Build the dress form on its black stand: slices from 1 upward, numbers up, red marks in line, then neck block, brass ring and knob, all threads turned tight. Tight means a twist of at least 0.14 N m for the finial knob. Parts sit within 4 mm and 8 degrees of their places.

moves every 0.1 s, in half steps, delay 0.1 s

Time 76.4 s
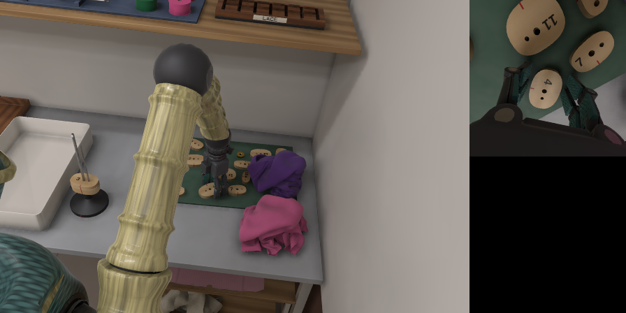C542 R504758495500600500556500417065e486605425

R500498500500500500480
hold
R500500500
hold
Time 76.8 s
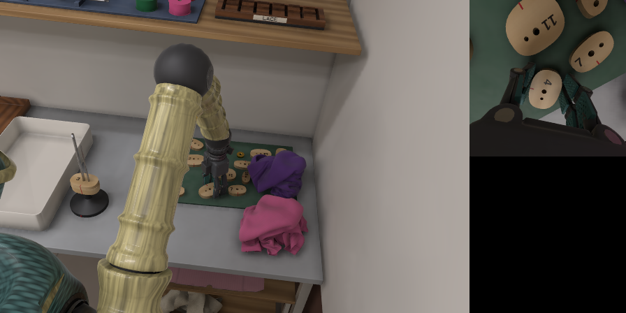C542 R505758495500600500556500417053e486605425

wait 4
R498498500
R498492500
R498480500
R494456497500498500500
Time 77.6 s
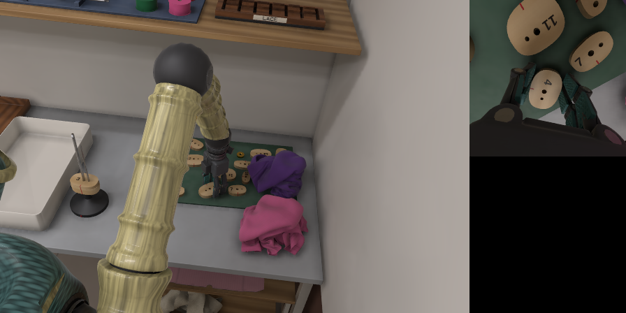C542 R504757495500600500556500417053e485604424

R487432492500496500500
R467408486500484500500
R449396484500466500500e489436434
R432396478498440500500
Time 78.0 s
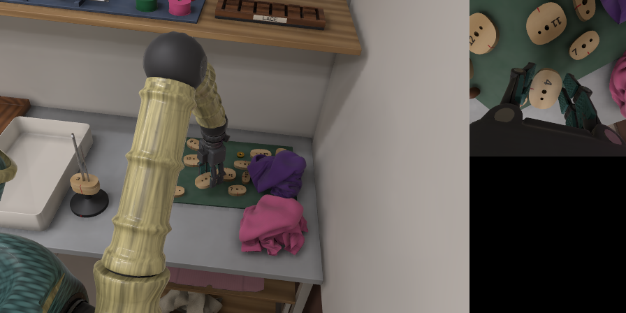C542 R499741493500600500564500423053e483595416

R420400475498418500500
R408406473498406502500
R399412470498402502500
R393418466498400502500
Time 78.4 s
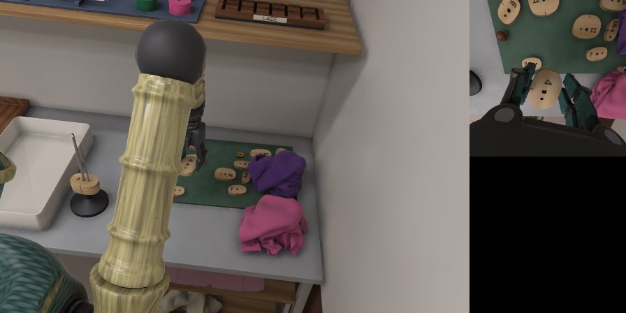C542 R481719487500600500597500475053e484582400

R389422463498398502500
R386424461498398502500
R384428461500400502500e540490468
R382432460500400502500e538498480
